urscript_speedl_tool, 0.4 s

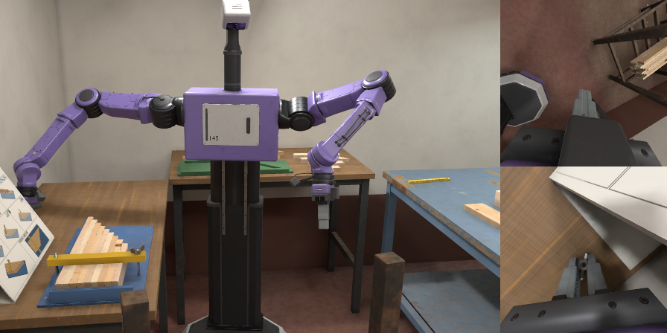R -781 692 1618, -8 98 -15, -42 -17 -89, 17. L 228 576 1399, 1 94 -33, -37 -30 -88, 0. Base. Camera 1530, 0 27 96, 100 -1 0

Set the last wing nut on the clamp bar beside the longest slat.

speedl(in_tool([-0.054, -0.026, -0.063, -0.01, -0.03, -0.16]), a=5) # right
rq_move(255) # right
speedl(in_tool([0.000, 0.000, 0.000, 0.00, 0.00, 0.00]), a=5) # left
rq_move(254) # left
set_base([0.000, 0.000, 0.000])
